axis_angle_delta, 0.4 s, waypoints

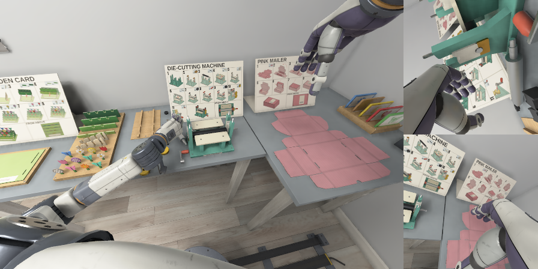R 481 -137 405, 0 0 -100, 100 0 0, 96, tips 15 -12 123, 21 106 124, 4 106 125, -13 107 122, -28 104 102. L 549 265 115, 77 56 -29, -61 79 -9, 39, tips 15 -20 125, 21 -74 126, 4 -74 125, -13 -75 122, -28 -76 110. Base. Camera 128 18 541, 67 16 -72, 23 -97 0

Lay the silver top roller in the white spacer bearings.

right position: 0.0 0.0 0.0
left position: 1.6 2.3 1.0; rotation: -0.61 0.79 0.08 22.0; gripper: 4.1; thumb: 0.0 0.1 0.0; index: 0.0 -0.1 0.0; middle: 0.0 -0.1 0.0; ring: 0.0 -0.1 0.0; little: 0.0 -0.1 0.0
base: 0.0 0.0 0.0
